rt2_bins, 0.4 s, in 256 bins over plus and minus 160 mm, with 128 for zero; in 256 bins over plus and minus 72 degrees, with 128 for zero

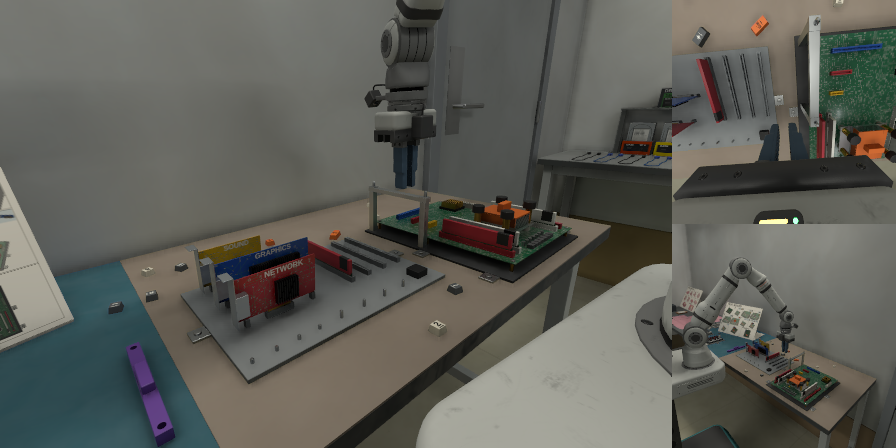R 536 -158 142, 0 -2 -100, 12 -99 2, 13. Base. Camera 83 274 268, 81 -50 -32, -54 -84 -3

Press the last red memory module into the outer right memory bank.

0 145 212 107 128 128 128 226 128 128 128
